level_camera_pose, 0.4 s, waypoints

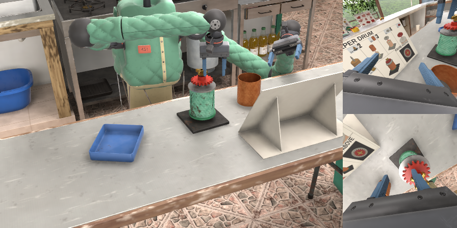R 134 685 1458, 0 100 0, -100 0 5, 62. L 432 695 1574, -34 30 -89, -79 43 45, 110. Camera 919, -3 51 86, 100 5 0
R533671614500600500400500505062 L608674644466530411421543545110

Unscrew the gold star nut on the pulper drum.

R536671624500600500403500523061
